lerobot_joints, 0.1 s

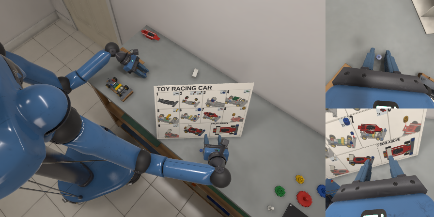R joints 64 29 83 59 -109 104, 458 -575 99, 67 47 -58, 57 -82 0, 50. L joints -16 14 96 35 -77 133, 564 -55 20, 30 -67 -68, -91 -42 0, 30. Torso joints 557. Base. Camera 113 -594 1002, 32 29 -90, 64 -76 -2
{"right_j1.pos": 63.8, "right_j2.pos": 29.1, "right_j3.pos": 83.2, "right_j4.pos": 59.0, "right_j5.pos": -109.3, "right_j6.pos": 104.1, "right_grip.pos": 54, "left_j1.pos": -16.3, "left_j2.pos": 13.8, "left_j3.pos": 96.2, "left_j4.pos": 34.7, "left_j5.pos": -77.4, "left_j6.pos": 133.3, "left_grip.pos": 32, "t1.pos": 556.6, "forward.pos": 0.0, "left.pos": 0.0, "turn_left.pos": 0.0}

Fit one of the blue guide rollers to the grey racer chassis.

{"right_j1.pos": 63.8, "right_j2.pos": 29.1, "right_j3.pos": 83.2, "right_j4.pos": 59.0, "right_j5.pos": -109.3, "right_j6.pos": 104.1, "right_grip.pos": 54, "left_j1.pos": -16.3, "left_j2.pos": 13.9, "left_j3.pos": 96.1, "left_j4.pos": 34.7, "left_j5.pos": -77.5, "left_j6.pos": 133.4, "left_grip.pos": 0, "t1.pos": 556.6, "forward.pos": 0.0, "left.pos": 0.1, "turn_left.pos": 0.0}
